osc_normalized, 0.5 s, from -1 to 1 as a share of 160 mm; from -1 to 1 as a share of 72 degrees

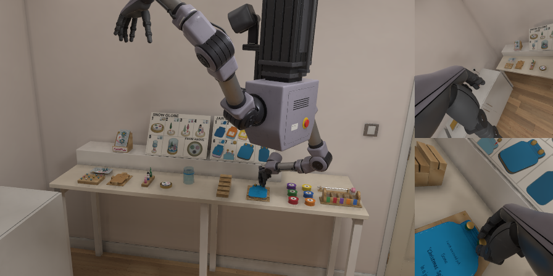R 343 -450 894, -1 1 -100, 84 -55 -1, 9, tips 14 35 124, 21 59 125, 5 59 125, -12 43 56, -28 40 51. L 293 484 1753, 0 0 -100, -100 0 0, 96, tips 15 12 123, 26 -105 124, 5 -106 125, -16 -106 122, -40 -102 103. Base. Camera -720 1244 1783, 64 -71 -29, -74 -67 2

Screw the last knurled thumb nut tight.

[0.005, -0.006, -0.004, -0.004, -0.002, -0.796, 1.00, 0.005, 0.010, -0.001, 0.000, 0.000, 0.000, 0.000, 0.000, 0.000, 0.000, 0.000, 0.000, 0.000, 0.000, 0.000, 0.000, 0.000, 0.000, 0.000, 0.000, 0.000, -1.00, 0.000, 0.000, 0.000, 0.000, 0.000, 0.000, 0.000, 0.000, 0.000, 0.000, 0.000, 0.000, 0.000, 0.000, 0.000, 0.000, 0.000, 0.000]
